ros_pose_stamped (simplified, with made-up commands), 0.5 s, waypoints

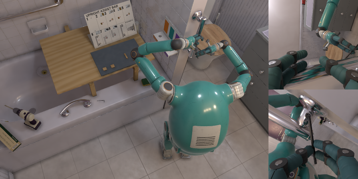R 449 -70 979, -34 93 -10, 57 12 -81, 0, tips 0 -7 145, 12 7 147, -12 9 146. L 396 -16 1185, 46 -80 -39, -19 33 -92, 22, tips 0 20 145, 12 -19 147, -12 -19 147. Base. Camera -680 500 2329, 52 -4 -85, -5 -100 2
right_pose: {position: {x: 0.4486, y: -0.0705, z: 0.9790}, orientation: {x: -0.655, y: -0.345, z: -0.089, w: 0.666}}
right_gripper: {position: 0.0000}
right_thumb: {thumb_x: 0.0000, thumb_y: -0.0074, thumb_z: 0.1447}
right_index: {index_x: 0.0115, index_y: 0.0072, index_z: 0.1467}
right_middle: {middle_x: -0.0115, middle_y: 0.0089, middle_z: 0.1462}
left_pose: {position: {x: 0.3961, y: -0.0164, z: 1.1851}, orientation: {x: -0.217, y: 0.804, z: -0.534, w: 0.145}}
left_gripper: {position: 0.0218}
left_thumb: {thumb_x: 0.0000, thumb_y: 0.0200, thumb_z: 0.1454}
left_index: {index_x: 0.0115, index_y: -0.0190, index_z: 0.1466}
left_middle: {middle_x: -0.0115, middle_y: -0.0189, middle_z: 0.1466}
base: {forward: 0.0000, left: 0.0000, turn_left: 0.000}

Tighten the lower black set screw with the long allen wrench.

right_pose: {position: {x: 0.4472, y: -0.0707, z: 0.9834}, orientation: {x: -0.662, y: -0.332, z: -0.074, w: 0.668}}
right_thumb: {thumb_x: 0.0000, thumb_y: 0.0196, thumb_z: 0.1286}
right_index: {index_x: 0.0115, index_y: -0.0172, index_z: 0.1334}
right_middle: {middle_x: -0.0115, middle_y: -0.0149, middle_z: 0.1339}
left_pose: {position: {x: 0.3964, y: -0.0161, z: 1.1849}, orientation: {x: -0.218, y: 0.804, z: -0.534, w: 0.144}}
left_gripper: {position: 0.0222}
left_index: {index_x: 0.0115, index_y: -0.0192, index_z: 0.1466}
left_middle: {middle_x: -0.0115, middle_y: -0.0197, middle_z: 0.1466}
base: {forward: 0.0000, left: 0.0001, turn_left: 0.000}
